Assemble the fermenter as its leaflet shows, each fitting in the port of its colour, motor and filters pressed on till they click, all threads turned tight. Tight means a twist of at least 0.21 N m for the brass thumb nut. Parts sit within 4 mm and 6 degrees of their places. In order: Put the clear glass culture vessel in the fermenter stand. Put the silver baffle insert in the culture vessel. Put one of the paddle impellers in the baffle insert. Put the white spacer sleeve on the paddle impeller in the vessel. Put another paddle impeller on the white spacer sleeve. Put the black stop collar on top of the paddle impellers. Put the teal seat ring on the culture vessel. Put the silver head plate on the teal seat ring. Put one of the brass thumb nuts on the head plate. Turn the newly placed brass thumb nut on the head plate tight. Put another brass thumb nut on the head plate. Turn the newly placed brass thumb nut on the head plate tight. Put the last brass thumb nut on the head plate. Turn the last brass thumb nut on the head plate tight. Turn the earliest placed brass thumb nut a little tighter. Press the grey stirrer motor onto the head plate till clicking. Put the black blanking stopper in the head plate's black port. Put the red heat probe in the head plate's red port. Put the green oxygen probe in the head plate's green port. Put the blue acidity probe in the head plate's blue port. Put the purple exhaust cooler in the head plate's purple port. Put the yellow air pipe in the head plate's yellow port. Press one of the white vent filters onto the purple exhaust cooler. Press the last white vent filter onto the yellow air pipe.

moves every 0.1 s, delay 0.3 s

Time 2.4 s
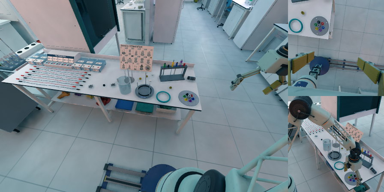C551 R661622360500600500599500483176e606457294

hold
B500504500
B500513500
B500526500
B500539500
B500549500
B499557500
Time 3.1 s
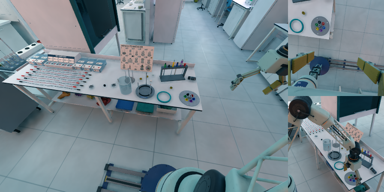C551 R661622360499600500599501483176e607457294

B499561500
B500562500
B500559500
B500553500
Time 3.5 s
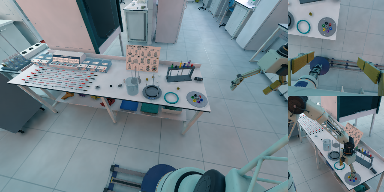C551 R661622360500600500599500483176e609457293

B500544500
B500533500
B500521500
hold
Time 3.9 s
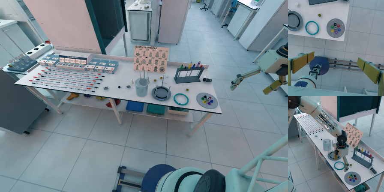C551 R661622360500600500599500483176e608457293

hold
hold
hold
hold
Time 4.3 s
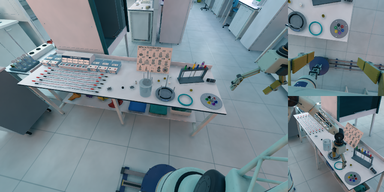C551 R661622360501600500599499483176e606457294

hold
R494501503500501500500
R487503507
R475505513500503500500
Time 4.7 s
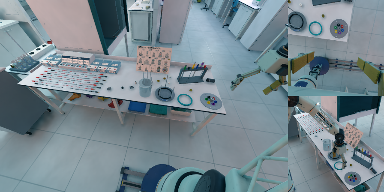C551 R661622360500600500599500483176e606457294

R464508518500504500500
R455509523500505500500
R451510525500505500500
R450510525500506501500
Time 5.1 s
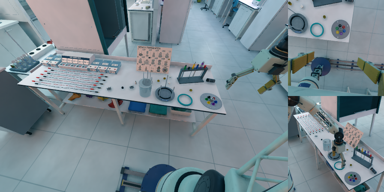C551 R654623364500600500598500480176e603457296

R450511525501506501497
R450511526501505501500
R450510526501505502500
R450510525501506502500
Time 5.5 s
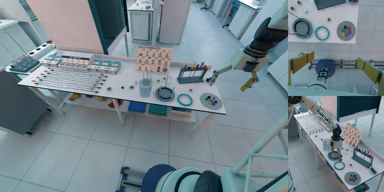C551 R634627374502600499596498472176e595457302

R450510525502506502500
R449511526502505502500
R450511526501505502500
R450511526501505502500
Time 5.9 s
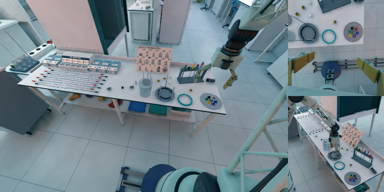C551 R613632384502600499593497464173e585459310

R450511525501505502497
R450510525502506502500
R450510526502506503500
R449510526501505503500
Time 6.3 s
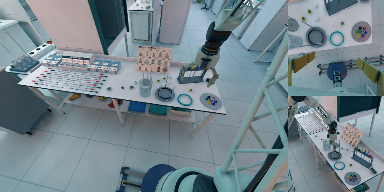C551 R592637394502600499590497457173e575462319

R450511526501505502500
R449511526501505502500
R450511526502506502500
R450511527502506502500
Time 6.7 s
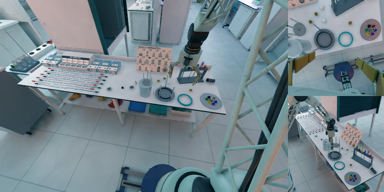C551 R571641405501600499586498449170e565467327

R450511526501505502497
R449510526501505502497
R450511526501506502497
R450511526502506501500
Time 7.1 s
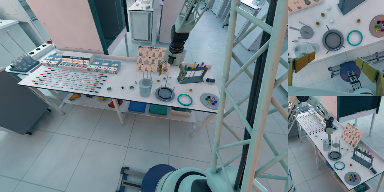C551 R550645415501600499581498442170e553473336

R450511526502505501500
R449511526502505502500
R451513526502505502500
R457518523501505502500
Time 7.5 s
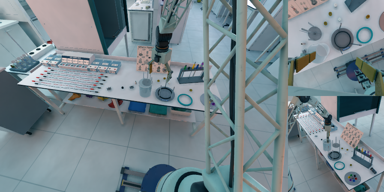C551 R529650425502600499576498435167e541480344

R464524519501504502500
R479531512
R492535505
R499529502
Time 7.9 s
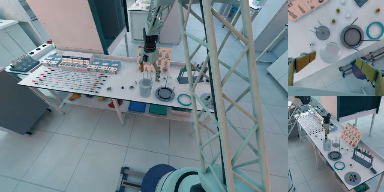C551 R510656435502600498571498430167e530490351

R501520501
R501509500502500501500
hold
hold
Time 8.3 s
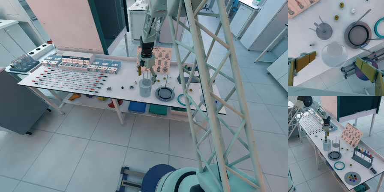C551 R505669437501600499570499429167e525499358

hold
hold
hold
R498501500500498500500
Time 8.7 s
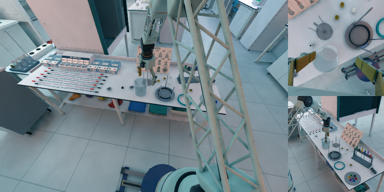C551 R506670437500600500570500429167e525499359

R496501500500496500500
R493503501500492500500
R491504502500487500500
R489505502500484500500
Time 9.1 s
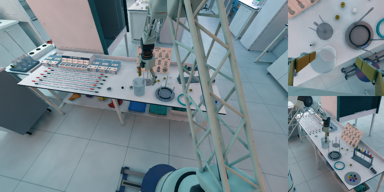C551 R505670437500600500572500430167e525500359

R488505502500483500500
R488505501500484500500
R489505502500485500500
R492503501500489500500
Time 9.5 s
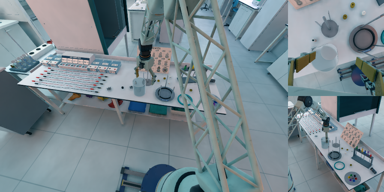C551 R501672438500600500584500445167e523501359

R495502501501494500500
hold
R500500500500499501500
hold
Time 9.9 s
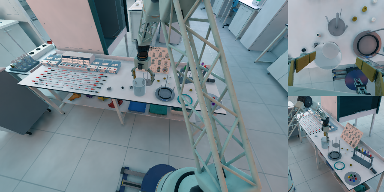C551 R497674438501600500593499462167e520503360

R500500500500500500500
hold
hold
R497502501
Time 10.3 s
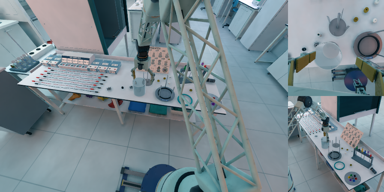C551 R497674438500600500593500464167e520503360

R492504501
R484509502
R479513503
R481520503
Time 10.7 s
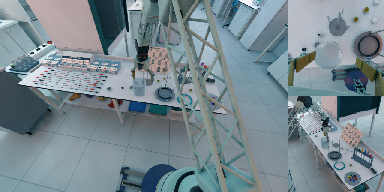C551 R496674438500600500593500463167e519504360

R488524502
R496521500
R499513500
R500506500
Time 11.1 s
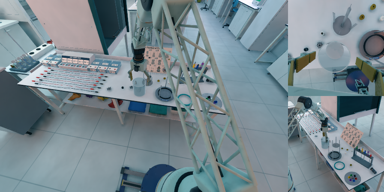C551 R489681439501600499593499463167e514509363

hold
R500500500
hold
R500500500500500500460
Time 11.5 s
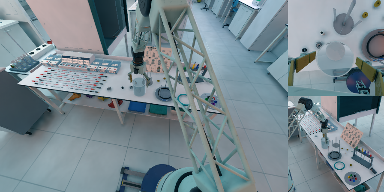C551 R488686439501600500593499463167e513513365

R500500500500500500460
R500500500500500500460
R500500500500500500460
hold
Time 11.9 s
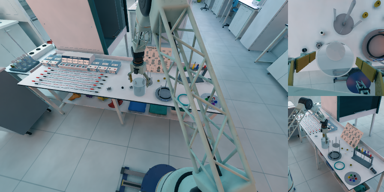C551 R488686439500600500593500463164e513513365

hold
hold
hold
hold
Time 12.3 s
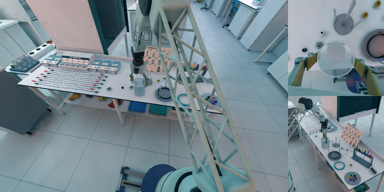C551 R488686439500600500593500463133e513513365

hold
hold
R501501499
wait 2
R500495500
R500488500
R500474500
R500462501
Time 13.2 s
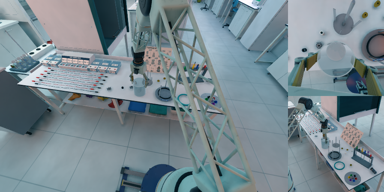C551 R488686439500600500593500463133e513513365

R503449500
R506443500
R510441499
R514443498
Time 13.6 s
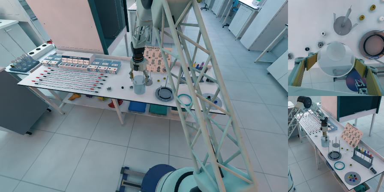C551 R489675439500600500593500463133e514508361

R519445498
R525448497
R532453497
R539459495
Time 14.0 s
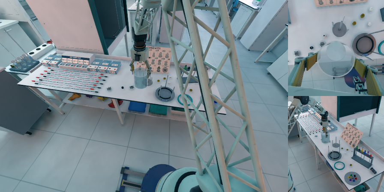C551 R493652439500600500593500463133e519494352

R545467495
R550475494
R553483494
R555489493500499499500
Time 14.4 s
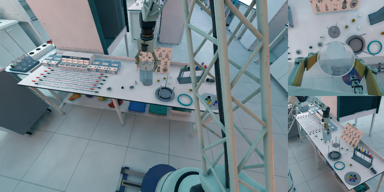C551 R507634437500600500593500464133e529483344

R556493494
R556495493
R554498494499500499500
R551501493
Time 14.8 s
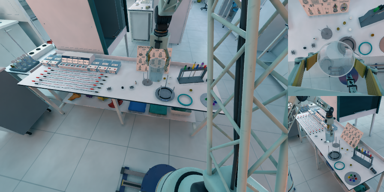C551 R529628435499600501593501465133e541476339

R540506495
R527510496
R513512498
R504511500
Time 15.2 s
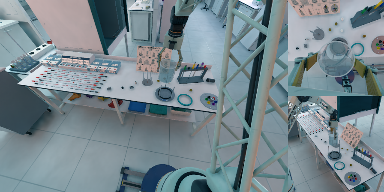C551 R551629432499600500594501465133e553474337

R500505500
R499500500
hold
hold
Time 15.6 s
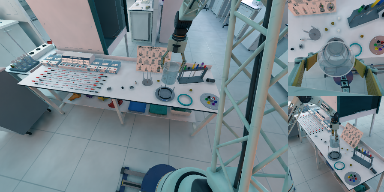C551 R556634432500600500594500465133e557475339

R499503501500499500500
R499510502500498500500
R499522502
R499531500
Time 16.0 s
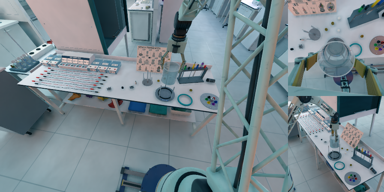C551 R556634432500600500594500465133e556476339

R499542500
R500549499
R500553499
R500551499
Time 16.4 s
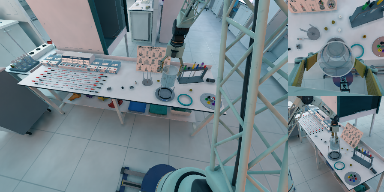C551 R556645432500600500594500466133e556480344

R500544499
R500537499
R500525499
R500514499
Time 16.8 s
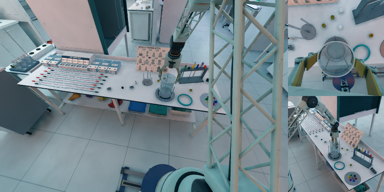C551 R556668432500600500594500466133e556491355

R500504500
hold
hold
R500498499
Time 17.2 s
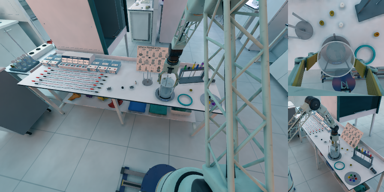C551 R556678432500600500594500466133e556499362

hold
R500500500
R500501500
R500503500
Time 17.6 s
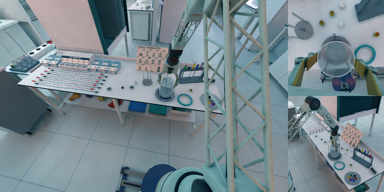C551 R556679432500600500594500466133e556499362

R500503499
R500502499
R500502500
R500502500
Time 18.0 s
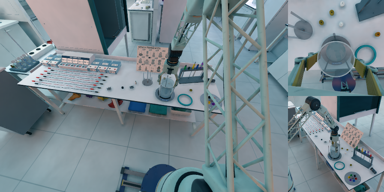C551 R556680432500600500594500466133e556500363

R500502500
R500500500
R500499500
hold
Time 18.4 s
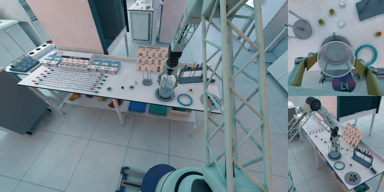C551 R556682432500600500594500466133e556501364

hold
R500498500
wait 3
R500500500500500500523
hold
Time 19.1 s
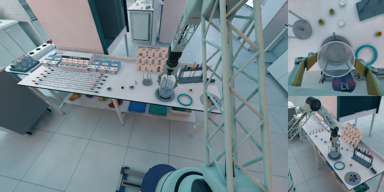C551 R556682432500600500594500466133e556501364

hold
hold
hold
hold
hold
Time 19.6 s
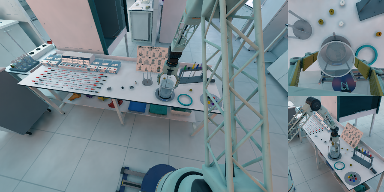C551 R556682432500600500594500466154e556501364

hold
R500495500
R501488500
R501475500
R499464500500500500492
R494458505
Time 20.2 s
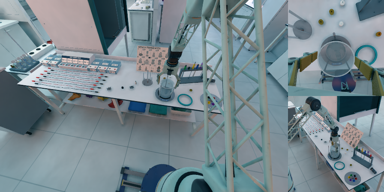C551 R556681432500600500594500466156e556501364

R487459513500501500475
R478468524499503500500
R469475531499504500468
R464483536499505500500
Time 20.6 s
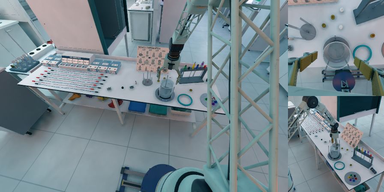C551 R555666434500600501594500466151e555493357

R463488537499505500473
R462492538500505500500
R461495539501505501470
R461498539501505501500
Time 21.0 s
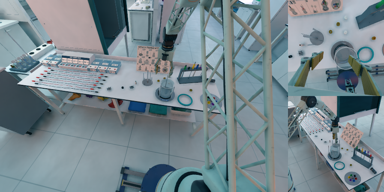C551 R542656446501600500592499460110e549493357

R461500539501504501470
R461504539502504501500
R462508538502505501480
R468515532502504501500
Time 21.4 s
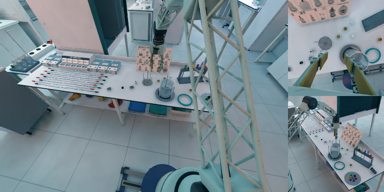C551 R526653462501600499589499454071e540503364

R476522525502503501500
R486521514
R494517506
R499510501
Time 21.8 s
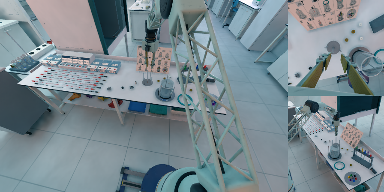C551 R512657475501600498586498449045e532517372

hold
hold
hold
hold
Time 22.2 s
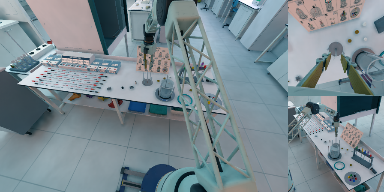C551 R510663478500600500585500448045e529524376

hold
hold
R499500501
hold
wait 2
